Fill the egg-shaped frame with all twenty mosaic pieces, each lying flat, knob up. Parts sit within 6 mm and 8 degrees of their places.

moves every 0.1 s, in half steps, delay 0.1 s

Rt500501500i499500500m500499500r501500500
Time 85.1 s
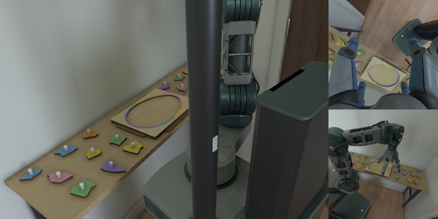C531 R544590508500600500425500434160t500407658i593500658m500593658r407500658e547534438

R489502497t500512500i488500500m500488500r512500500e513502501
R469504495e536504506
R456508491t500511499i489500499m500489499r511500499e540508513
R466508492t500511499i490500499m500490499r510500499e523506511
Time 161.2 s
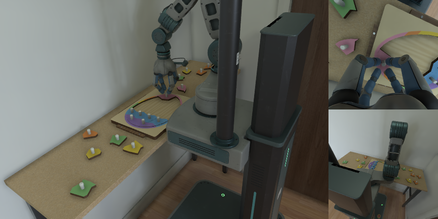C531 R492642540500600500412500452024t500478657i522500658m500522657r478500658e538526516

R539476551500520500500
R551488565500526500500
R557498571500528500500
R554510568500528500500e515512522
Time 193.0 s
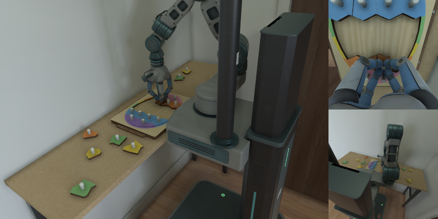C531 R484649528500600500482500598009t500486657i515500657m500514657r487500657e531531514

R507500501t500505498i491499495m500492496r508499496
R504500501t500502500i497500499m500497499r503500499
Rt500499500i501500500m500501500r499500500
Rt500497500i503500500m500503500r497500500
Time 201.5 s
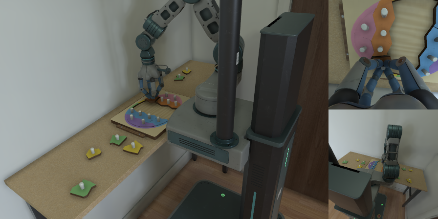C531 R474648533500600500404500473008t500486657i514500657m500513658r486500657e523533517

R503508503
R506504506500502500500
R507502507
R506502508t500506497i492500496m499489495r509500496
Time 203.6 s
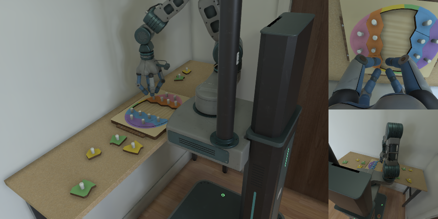C531 R473638521500600500403500477025t500478657i521500658m500522658r479500657e529529511

R478500385499508499500
R478500385499508499500
R479500386500508500500
R479500386499506501500
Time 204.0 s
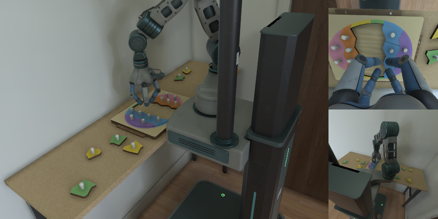C531 R468638497500600501401500483025t500478657i521500658m500522658r479500657e523529505

R478500385497506500500e453500474
R478500385497508500500e444500472
R476500386500508500500e443504465
R479502389500508500500e444510457
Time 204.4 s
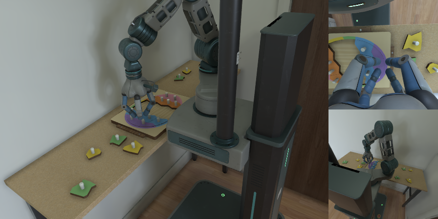C531 R463638473500600500401500489025t500478657i521500658m500522658r479500657e512529498

R481510399499508501500e447514455
R484522413497506500500e452518454
R489526439e465522461
R494524463499502501500e477516472
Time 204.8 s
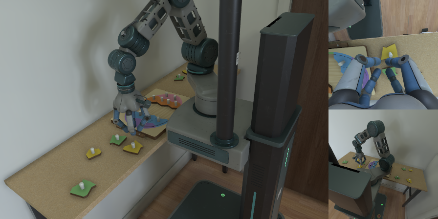C531 R459641452500600500400500493025t500478657i521500658m500522658r479500657e502533488

R497518483e487508485
R497512494e494504494
Re499502499
hold
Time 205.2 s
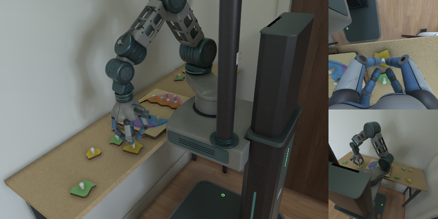C531 R458645449500600500400500494025t500478657i521500658m500522658r479500657e500534486

hold
hold
R501514501
R501528501
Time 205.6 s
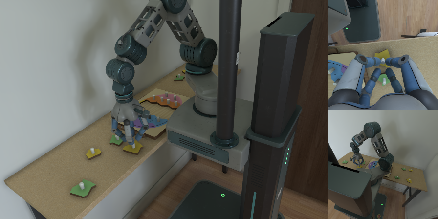C531 R459646449499600500400499494025t500478657i521500658m500522658r479500657e500535486

R501530501
R500524500t500505500i495500500m500494500r504500500
R500516500
R500510500t500505500i495500500m500494499r504500500
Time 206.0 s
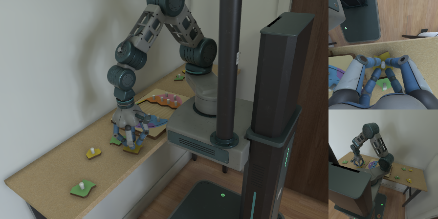C531 R459651449500600500400500494018t500482658i518500658m500518658r481500657e498537484

Rt500505500i494500500m500494499r504500500
Rt500505500i495500500m500494500r504500500
Rt500503500i494500500r504500500
Rt500502499i497500499m500498499r501500500
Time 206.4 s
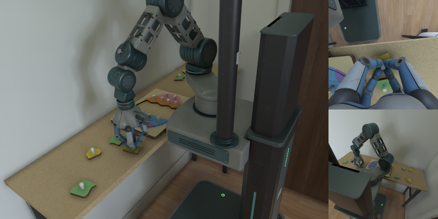C531 R459652449499600500400499494010t500485658i514500659m500514659r484500658e497537484

Rt500505497i493500496m500493496r506500497
Rt500508496i488500493m500489493r510500494
R500498500t500509495i487500492m500487492r512500493
R500484500t500508496r511500494
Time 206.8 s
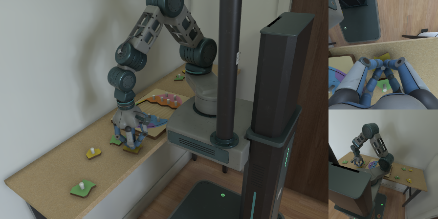C531 R459651449499600500400499494008t500486657i513500658m500514657r485500657e497537484

R501468501
R506458508500492500500m500488494
R513454521501482499500
R525456540501468499500
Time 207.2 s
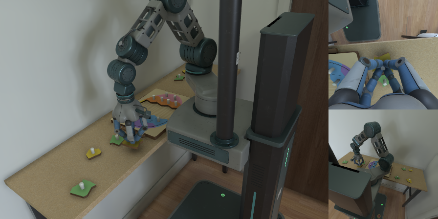C531 R460643451500600500401500488008t500486657i513500657m500514657r486500657e502533488

R538462559500452500500
R548476574500438500500
R554488582501430499500
R554496585501428499500
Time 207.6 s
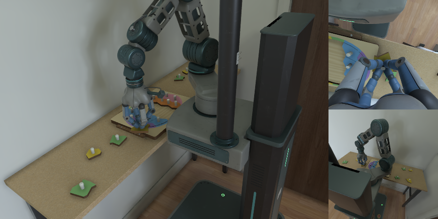C531 R470638466499600500415499448008t500486657i513500657m500514657r486500657e514527499

R556500586501426499500
R557502588501426499500
R556500586501426499500e577494532
R556500586501426499500e584498519
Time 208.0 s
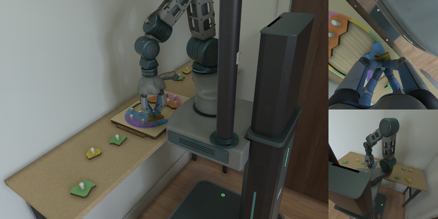C531 R481638484500600500454499411008t500486657i513500657m500514657r486500657e530524508

R557500585501428499500e581498508
R550506578500434500500e565498499
R541516567500442500500e545500493
R529524547503458500500e517502491
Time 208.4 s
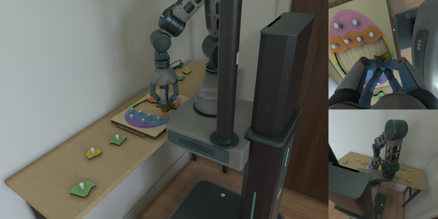C531 R491639499500600499495499400008t500486657i513500657m500514657r486500657e542524509

R519530529503474500500e496504490
R509528514501488499500e486504492
R503522503500496500500e484504493
R499514499e490504496
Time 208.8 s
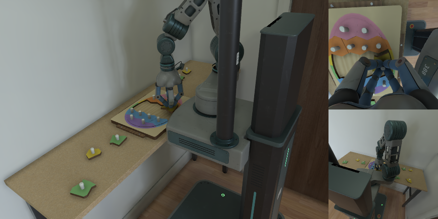C531 R495645505500600499512499401008t500486657i513500657m500514657r486500657e542525507

R500506500e496502496
R499502501e498502496
hold
hold
